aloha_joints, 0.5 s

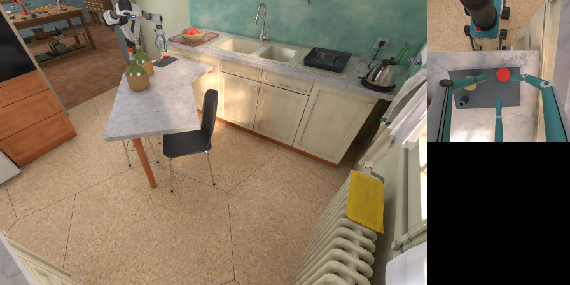R joints 119 2 -107 126 101 -65 52, 349 143 863, 0 -1 -100, 41 91 -1, 66, tips 0 -39 199, 34 20 200, -34 20 200. Torso joints 274. Base. Camera 2306 -1116 1639, -51 52 -69, 72 69 -2
[2.077, 0.034, -1.866, 2.195, 1.763, -1.129, 0.910, 0.38, 0.000, -0.039, 0.199, 0.034, 0.020, 0.200, -0.034, 0.020, 0.200, 0.274, 0.000, 0.000, 0.000]

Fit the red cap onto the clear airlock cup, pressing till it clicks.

[2.029, -0.024, -1.916, 2.183, 1.680, -1.087, 0.973, 0.38, 0.000, -0.040, 0.199, 0.034, 0.020, 0.199, -0.034, 0.020, 0.199, 0.274, 0.000, 0.000, 0.000]
